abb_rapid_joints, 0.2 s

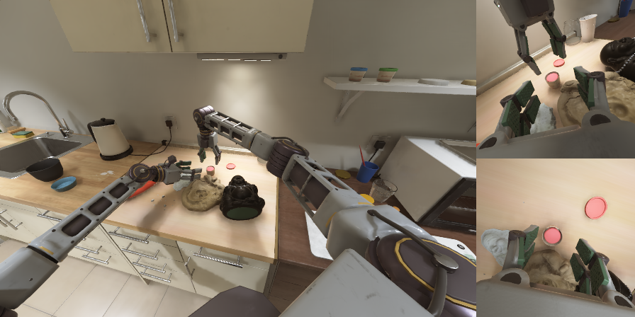R joints 81 28 -67 51 -111 98 -114, 758 -294 1013, 2 -3 -100, -72 -69 0, 70. L joints 67 12 -71 65 -72 35 -50, 716 -186 1014, 24 -89 -39, -96 -26 0, 74. Torso joints 364. Camera 104 -49 1468, 70 -45 -55, -53 -85 0
T_ROB_R: MoveAbsJ [80.6,27.9,-66.8,51.2,-110.6,98.0,-113.7], vmax, fine, tool0;
T_ROB_R: g_MoveTo 70.1;
T_ROB_L: MoveAbsJ [67.0,12.0,-71.4,64.6,-71.8,35.3,-49.6], vmax, fine, tool0;
T_ROB_L: g_MoveTo 73.7;
Set_torso [363.7];

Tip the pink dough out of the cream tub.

T_ROB_R: MoveAbsJ [82.4,31.7,-66.1,54.1,-109.3,101.1,-114.8], vmax, fine, tool0;
T_ROB_L: MoveAbsJ [69.1,11.5,-74.9,65.1,-75.3,32.2,-42.7], vmax, fine, tool0;
